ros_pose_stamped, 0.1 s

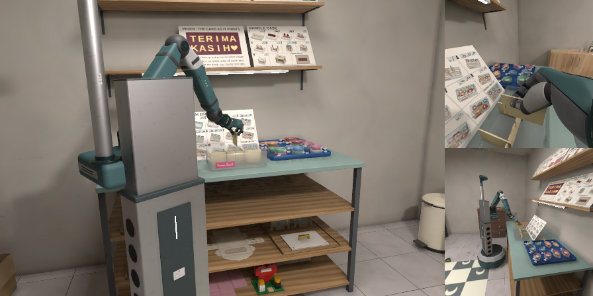R 208 -618 177, 56 -43 -71, -51 -85 12, 0, tips 15 39 123, 20 51 124, 2 51 125. Base. Camera -1002 525 466, 74 -64 -22, -66 -75 -3
pose: {position: {x: 0.2083, y: -0.6176, z: 0.1769}, orientation: {x: 0.896, y: -0.227, z: 0.349, w: 0.153}}
gripper: {position: 0.0000}
thumb: {thumb_x: 0.0152, thumb_y: 0.0393, thumb_z: 0.1234}
index: {index_x: 0.0201, index_y: 0.0514, index_z: 0.1243}
middle: {middle_x: 0.0020, middle_y: 0.0506, middle_z: 0.1247}
base: {forward: 0.0000, left: 0.0000, turn_left: 0.000}

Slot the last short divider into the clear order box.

pose: {position: {x: 0.2053, y: -0.6167, z: 0.1746}, orientation: {x: 0.897, y: -0.225, z: 0.348, w: 0.153}}
thumb: {thumb_x: 0.0184, thumb_y: 0.0649, thumb_z: 0.1112}
index: {index_x: 0.0199, index_y: 0.0356, index_z: 0.1162}
middle: {middle_x: 0.0044, middle_y: 0.0413, middle_z: 0.1195}
